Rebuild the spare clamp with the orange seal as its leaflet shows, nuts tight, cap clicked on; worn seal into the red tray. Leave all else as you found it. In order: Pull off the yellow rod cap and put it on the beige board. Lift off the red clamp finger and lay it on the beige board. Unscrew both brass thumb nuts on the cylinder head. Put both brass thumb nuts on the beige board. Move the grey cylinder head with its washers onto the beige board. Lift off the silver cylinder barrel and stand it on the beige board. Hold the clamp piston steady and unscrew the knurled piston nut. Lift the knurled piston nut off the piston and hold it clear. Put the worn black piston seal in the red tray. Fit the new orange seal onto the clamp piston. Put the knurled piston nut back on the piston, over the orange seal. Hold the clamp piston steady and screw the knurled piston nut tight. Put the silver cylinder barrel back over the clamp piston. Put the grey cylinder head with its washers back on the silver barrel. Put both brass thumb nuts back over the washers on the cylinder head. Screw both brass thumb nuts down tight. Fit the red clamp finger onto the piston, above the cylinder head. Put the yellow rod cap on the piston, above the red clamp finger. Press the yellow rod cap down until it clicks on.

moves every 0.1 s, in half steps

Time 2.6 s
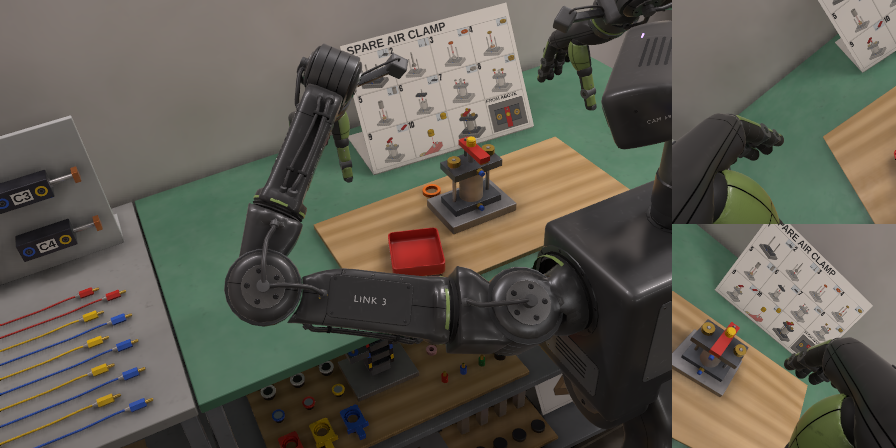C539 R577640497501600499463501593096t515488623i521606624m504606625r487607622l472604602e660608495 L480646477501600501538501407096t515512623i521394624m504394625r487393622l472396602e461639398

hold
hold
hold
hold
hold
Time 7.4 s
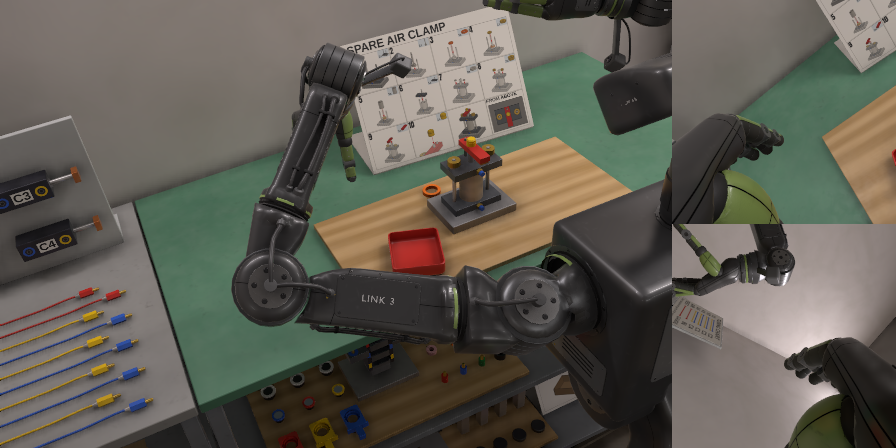C539 R553603511421500561443465426096t515488623i521606624m504606625r487607622l472604602e679626498 L481646477500600501538501407096t515512623i521394624m504394625r487393622l472396602e461640397

R544552621367544509500
R552568607371544510500e520516493
R556580590377544511500e519510490
R557584566388544511500
R560588550393546509500
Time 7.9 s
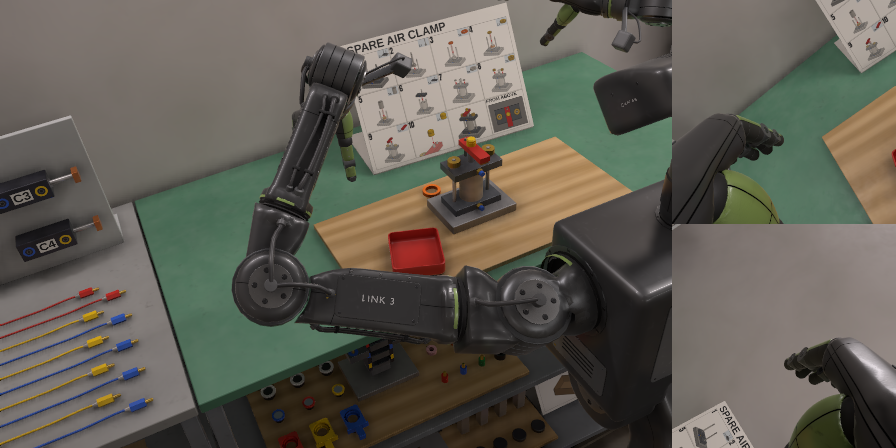C539 R567627535443567548437427526096t515488623i521606624m504606625r487607622l472604602e684631497 L481646477500600501538501407096t515512623i521394624m504394625r487393622l472396602e461640397

R556586531404544509500
R553582517413542506500
R550574503422538505500e512504492
R547566495432536503500
R541556490442532500500
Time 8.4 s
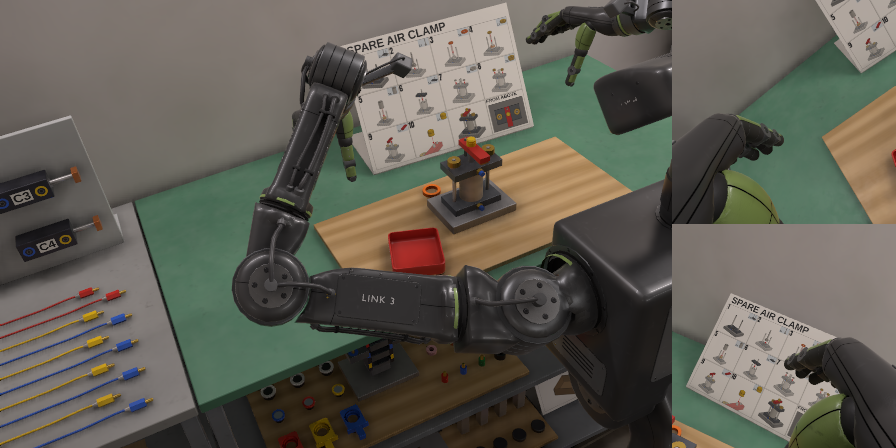C539 R581648537450586508462470588096t515488623i521606624m504606625r487607622l472604602e688634495 L481646477500600501538501407096t515512623i521394624m504394625r487393622l472396602e461640397

R535546488451528499500
R529536486460522499500
R522528487468516498500
R517518490479512498500
R512510492488508497500
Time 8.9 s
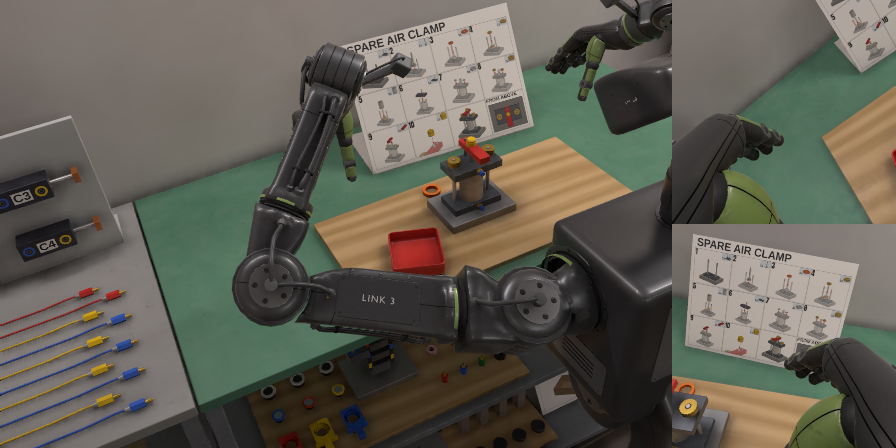C539 R588657534451586490479499598096t515488623i521606624m504606625r487607622l472604602e689635494 L481646477500600501538501407096t515512623i521394624m504394625r487393622l472396602e461640397

hold
hold
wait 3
R501496496
R501494496
hold
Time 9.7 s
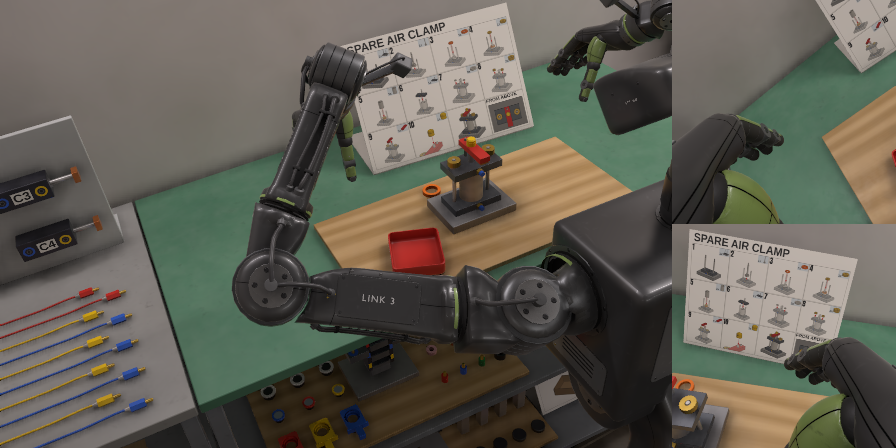C539 R588657533451587489479500598096t515488623i521606624m504606625r487607622l472604602e689635494 L481646477500600501538501407096t515512623i521394624m504394625r487393622l472396602e461640397

hold
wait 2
Li501500500r500507501l500501500
Li502500500m501500500r500533498l502518507
Lm502500500r502561474l505549500
Li502500500r502554453l507562474
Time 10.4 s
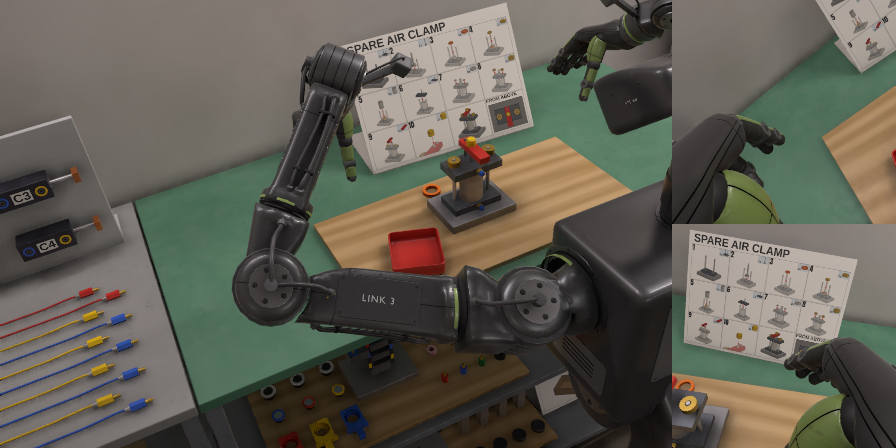C539 R588657533451587489479500598096t515488623i521606624m504606625r487607622l472604602e689635494 L481646477500600501538501407096t515512623i523395624m505394625r486445608l474433608e461640397

Lr504529452l505542454
Lr502507474
Lr500501492l501500481
Lr500500495l501500493
Rm500499500
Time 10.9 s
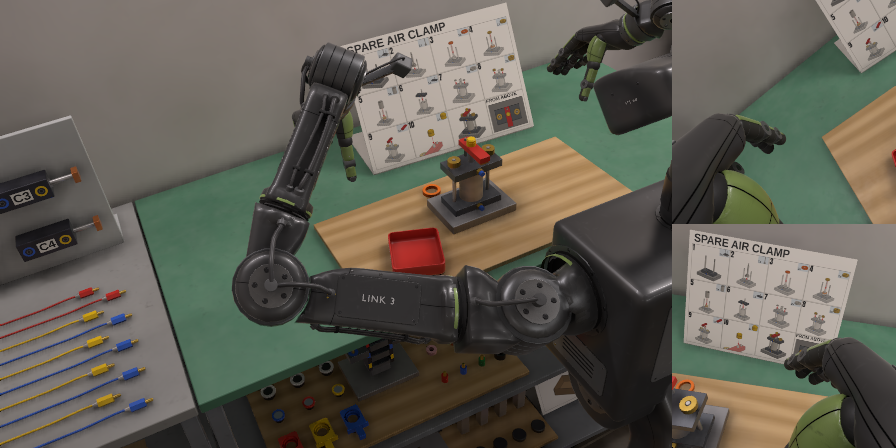C539 R588657533451587489479500598096t515488623i521606624m504606625r487607622l472604602e689635494 L481646477500600501538501407096t515512623i524395624m506394625r490460568l479461560e461640397

Ri498500500m500488501r500493501l500499501
Ri496500500m500457488r500467498l502482507
Ri495500500m501442464r502439474l505451500
Rm502457455r502446453l507438474
Ri498500500m502481466r504471452l505458454
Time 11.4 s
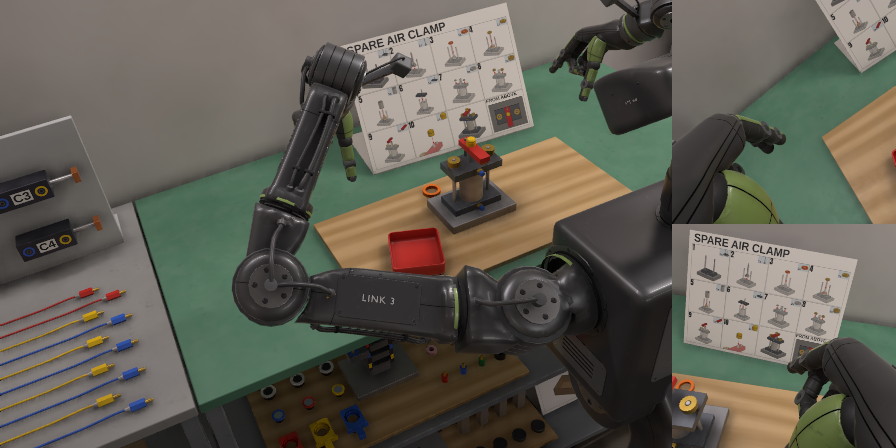C539 R588657533451587489479500598072t515488623i516604624m505546586r490542586l477543591e689635494 L481646477500600501538501407096t515512623i524395624m506394625r490460567l479461560e461640397

Rm501496486
Rm501498493r500499492l501500481
Rm500500495r500500495
R496502499501502503500t500504501i500496501l501500496 L510502506500506500500t500490501i500514501m500511500
R486508497500506506500t500525505i500476505m500500497 L530508521500518500500t500488501i500515501m500512500
